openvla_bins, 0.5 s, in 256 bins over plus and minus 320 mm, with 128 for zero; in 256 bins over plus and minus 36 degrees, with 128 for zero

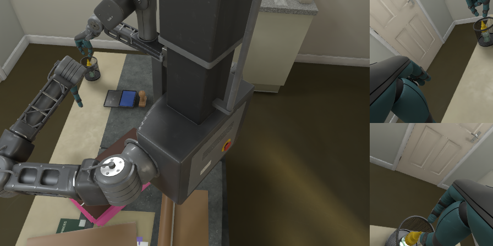R -476 -337 1373, -5 64 77, -91 -36 23, 11, tips 16 28 124, 15 64 126, 6 45 65, -11 42 59. L -432 -99 1074, -5 63 78, 78 51 -37, 96, tips 15 12 123, 21 -106 124, 4 -106 125, -13 -107 122. Base. Camera 1021, 5 -63 -78

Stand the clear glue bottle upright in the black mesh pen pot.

129 115 113 128 128 128 24 128 128 128 128 128 128 128 127 131 128 127 130 128 128 128 128 128 128 255 128 128 128 128 128 128 128 128 128 128 128 128 128 128 128
